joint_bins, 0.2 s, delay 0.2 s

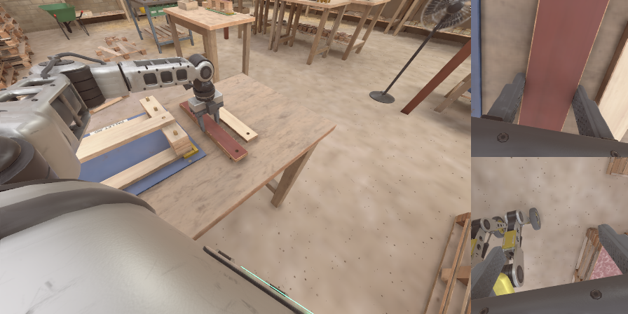R joints 28 123 -5 118 128 -97 21, 263 -385 312, 0 0 -100, 0 -100 0, 110. L joints 74 58 -83 85 82 -83 93, 480 355 29, 0 1 -100, 92 -40 0, 54. Torso joints 417. Base. Head 29 52. Camera 106 36 434, 54 30 -78, 48 -88 0

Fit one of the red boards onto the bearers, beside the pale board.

129 128 127 128 128 128 128 255 135 130 132 133 131 118 129 103 128 128 128 128 128 128
